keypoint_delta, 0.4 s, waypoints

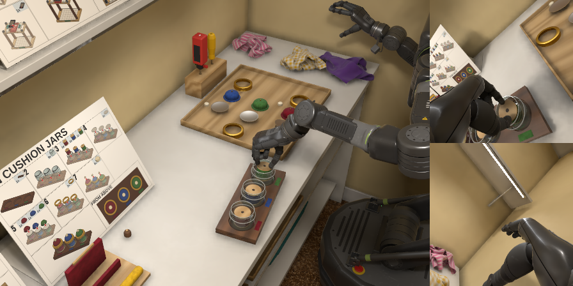R 467 842 1788, -70 41 59, -43 -90 11, 96, tips 15 -12 123, 21 106 124, 4 106 125, -13 107 122, -28 104 102. L 138 945 1087, -8 99 -7, 95 5 -32, 14, tips 15 -26 125, 15 -65 125, 7 -44 68, -10 -41 61, -22 -40 55. Base. Camera 1025, 0 63 78, 100 0 0

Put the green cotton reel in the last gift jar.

R500499502500502496499503499t500500500i500500500m500500500r500500500 L500509500486499504512500495t501496499i501504499m500500501r500501501l500500500 B500499500
